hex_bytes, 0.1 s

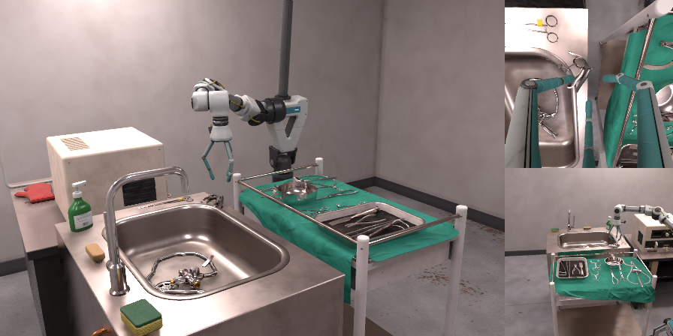R -125 528 1722, 0 100 1, 100 0 5, 63, tips 0 -39 200, 33 19 200, -33 19 200. Base. Camera 638, -1 28 96, 100 3 0

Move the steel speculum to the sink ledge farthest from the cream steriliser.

7EC7F68328047EE7F2A2E800800800800800800800800800800800800
